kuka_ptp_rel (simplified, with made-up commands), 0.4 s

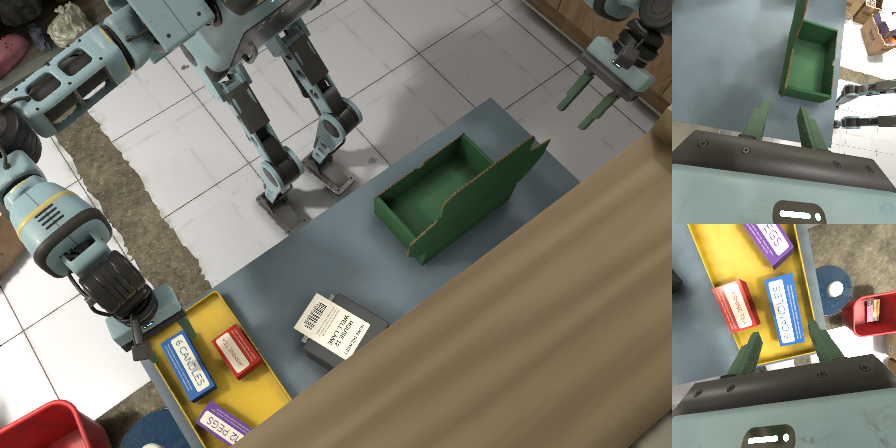R joints 78 93 -55 96 87 -69 15, 448 -606 882, 26 -5 -96, -18 -98 0, 65. L joints 117 19 -65 35 109 -96 -77, 675 163 1003, -9 -63 -77, -99 12 2, 39. Torso joints 377. Base. Camera 862 -524 1914, -33 25 -91, 69 72 -6

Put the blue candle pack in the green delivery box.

R: PTP_REL {A1 -0.41, A2 -0.45, A3 -0.33, A4 -0.68, A5 -0.38, A6 0.91, A7 0.11}
L: PTP_REL {A1 0.03, A2 -0.11, A3 -0.02, A4 -0.19, A5 -0.02, A6 -0.02, A7 -0.07}
